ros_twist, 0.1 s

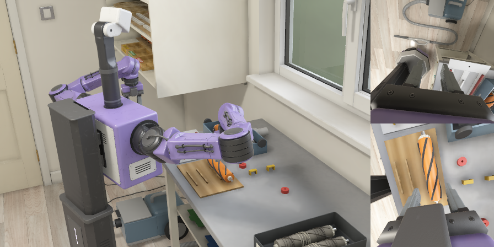R 396 -195 107, 10 32 -94, 94 -33 -1, 60. L 355 382 156, 0 0 -100, 94 -33 0, 42. Base. Camera -694 -1432 964, 55 74 -40, 79 -61 -6

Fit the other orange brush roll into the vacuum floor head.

right_twist: {linear: {x: 0.004, y: -0.001, z: 0.001}, angular: {x: 0.00, y: 0.00, z: 0.00}}
right_gripper: {position: 0.060}
left_twist: {linear: {x: 0.000, y: 0.000, z: 0.000}, angular: {x: 0.00, y: 0.00, z: 0.00}}
left_gripper: {position: 0.042}
cmd_vel: {linear: {x: 0.000, y: 0.000}, angular: {z: 0.00}}
